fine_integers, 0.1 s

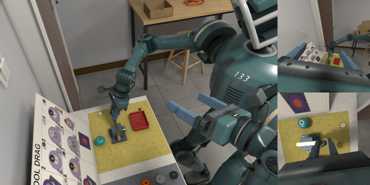R 512 -180 72, 34 4 -94, 11 -99 0, 28. L 368 173 461, 42 -90 -11, -86 -35 -38, 110. Base. Camera 577 486 841, -19 -69 -69, -96 29 -2
51180,-17952,7211,-30738,-1681,-5349,2819,36799,17335,46088,14768,-14106,16967,11000,0,0,0

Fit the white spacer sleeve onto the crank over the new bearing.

51182,-17953,7911,-30733,-1672,-5328,3355,36792,17338,46099,14766,-14107,16969,11000,-17,-2,0
